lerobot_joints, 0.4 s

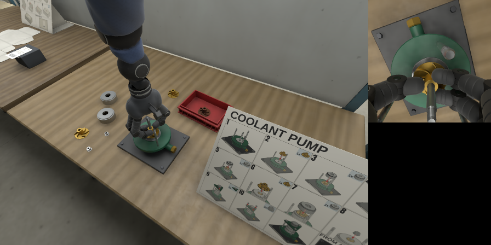R joints 31 124 -83 120 -37 5 5, 189 -803 83, 1 0 -100, 6 100 0, 8, tips 0 -18 159, 15 12 161, -15 13 160. Torso joints 744. Base. Camera -189 -650 590, 50 -40 -77, -65 -76 -2
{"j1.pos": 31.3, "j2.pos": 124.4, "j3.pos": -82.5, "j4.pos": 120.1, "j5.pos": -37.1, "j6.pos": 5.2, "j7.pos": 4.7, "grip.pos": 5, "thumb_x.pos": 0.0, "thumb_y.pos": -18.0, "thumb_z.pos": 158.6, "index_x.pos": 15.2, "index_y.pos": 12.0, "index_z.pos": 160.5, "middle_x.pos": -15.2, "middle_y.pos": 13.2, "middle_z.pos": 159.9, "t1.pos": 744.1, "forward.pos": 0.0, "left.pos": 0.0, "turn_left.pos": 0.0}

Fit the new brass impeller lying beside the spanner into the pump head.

{"j1.pos": 31.2, "j2.pos": 124.1, "j3.pos": -82.6, "j4.pos": 120.1, "j5.pos": -37.0, "j6.pos": 5.0, "j7.pos": 4.7, "grip.pos": 0, "thumb_x.pos": 0.0, "thumb_y.pos": -14.4, "thumb_z.pos": 156.9, "index_x.pos": 15.2, "index_y.pos": 8.6, "index_z.pos": 159.1, "middle_x.pos": -15.2, "middle_y.pos": 10.2, "middle_z.pos": 158.3, "t1.pos": 744.0, "forward.pos": 0.1, "left.pos": 0.0, "turn_left.pos": 0.0}
